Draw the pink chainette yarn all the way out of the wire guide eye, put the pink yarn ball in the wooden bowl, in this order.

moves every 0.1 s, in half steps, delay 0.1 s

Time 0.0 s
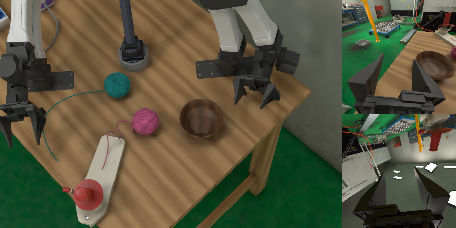C561 R376831399510521403599498510075 L533834431469516406407515533075

hold
L497498500499500491500
L493494500498502477500
L488492501497502458500
L486492501496502444500
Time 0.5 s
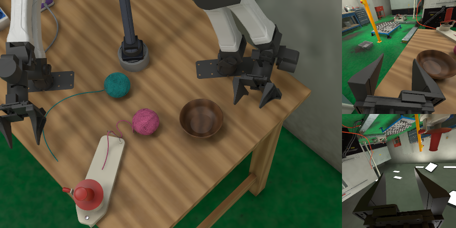C561 R376831399510521403599498510075 L533834430469517406408522534075

L483490500494504433500
L480488500491506430500
L478490501492506431500
L476490500490508431500
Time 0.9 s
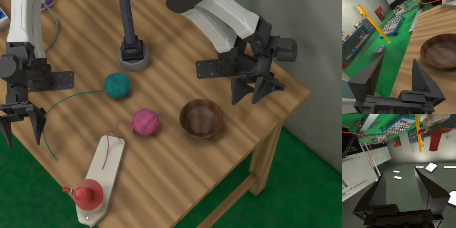C561 R376831399510521403599498510075 L529831430476525406427559535075

L473490500490510431500
L471488501488510432500
L468486501488514432500
L464484501489518434500
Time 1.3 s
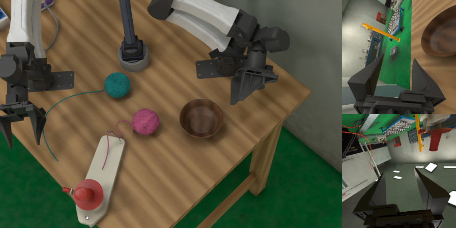C561 R376831399510521403599498510075 L524829431483529406469589533075

L457482502492526434500
L449480505493532436500
L446482504497540441500
L445488503501546447500
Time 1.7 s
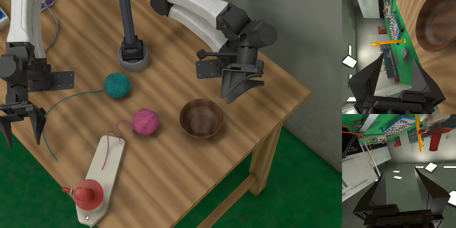C561 R376831399510521403599498510075 L514827432478533408515594531075

L447490499505548449500
L446492497508548453500
L446492497508550453500
L449494498506550454500
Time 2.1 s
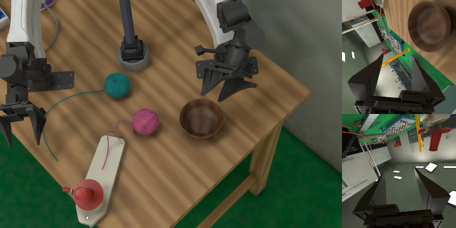C561 R376831399510521403599498510075 L503826432461547421554581521075

L452496498503550453500
L452498498500550453500
L452498498499552454500
L452502498499550454500
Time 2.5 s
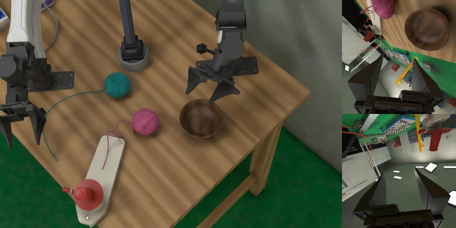C561 R376831399510521403599498510075 L493826433452563439580560498075

L452504498496550454500
L451508501496552454500
L448510500499552454500
L444512498500552456500
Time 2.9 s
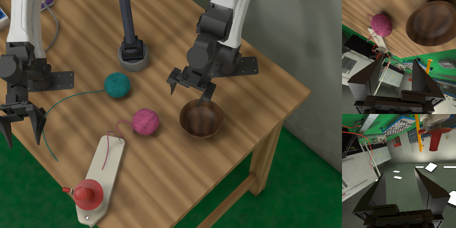C561 R376831399510521403599498510075 L484828434455577455589532466075

L440514499500552456500
L438520500503550456500
L427524501510548459500
L414532503519544459500
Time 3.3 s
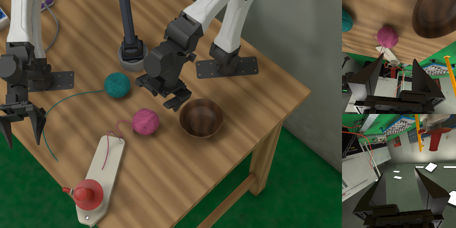C561 R376831399510521403599498510075 L473832434468590471577506436075

L415530505520534463500
L426526504519522472500
L454514504513512483500
L475508503
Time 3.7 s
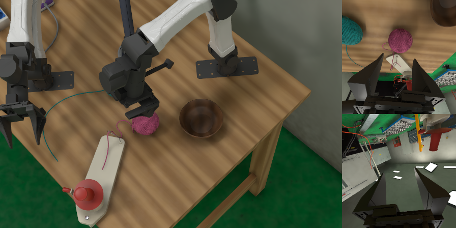C561 R376831399510521403599498510075 L458837434484598487561499421075

hold
hold
L497506502
L504534499
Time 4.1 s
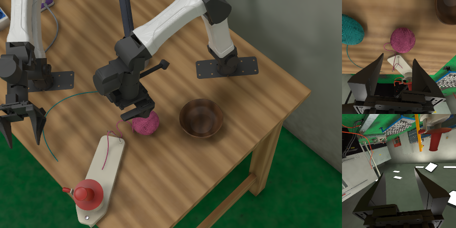C561 R376831399510521403599498510075 L457837434486598488560499420075

L513564498
L514570502
L508558501503498498500
L506548501503500498500
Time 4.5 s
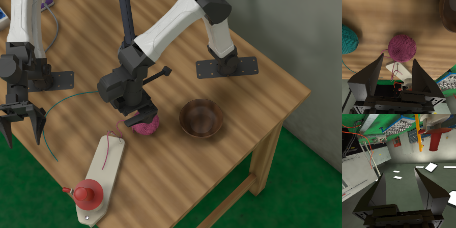C561 R376831399510521403599498510075 L458846434486598489561499420075

L511554505505500494500
L517558513510500490500
L515564524516500491500
L511562532
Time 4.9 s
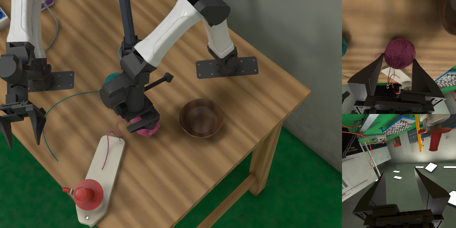C561 R376831399510521403599498510075 L460853432489599487561496421075

L509556530
L511546529
L508532524
L498518514
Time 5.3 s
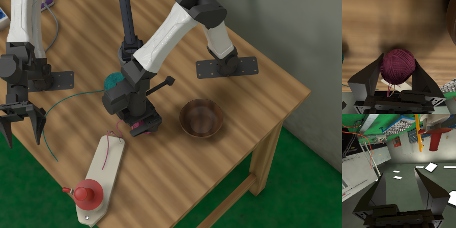C561 R376831399510521403599498510075 L461860434492599490561498420075

L493512507
hold
hold
L494510505504498502497
